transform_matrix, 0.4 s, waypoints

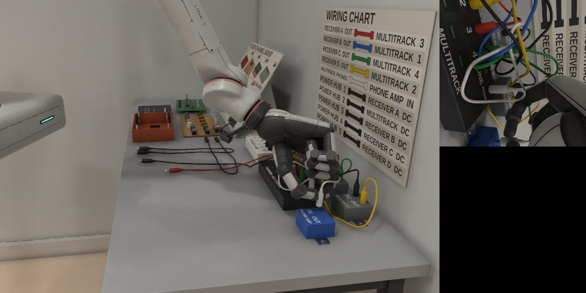R 755 118 58, 38 -60 -71, 85 52 2, 0, tips 22 55 155, 34 78 158, 9 64 89, -15 61 79, -31 59 72. Base. Camera 710 -612 422, -20 92 -34, 98 21 0
matrix: -0.354 0.853 0.383 0.755 0.611 0.521 -0.596 0.118 -0.708 0.023 -0.706 0.058; gripper: 0.000; thumb: 0.022 0.055 0.155; index: 0.034 0.078 0.158; middle: 0.009 0.064 0.089; ring: -0.015 0.061 0.079; little: -0.031 0.059 0.072
base: 0.000 0.000 0.000

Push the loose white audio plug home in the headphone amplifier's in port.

matrix: -0.356 0.854 0.381 0.752 0.606 0.521 -0.601 0.115 -0.711 0.017 -0.703 0.054; thumb: 0.026 0.067 0.149; index: 0.029 0.065 0.150; ring: -0.015 0.062 0.079
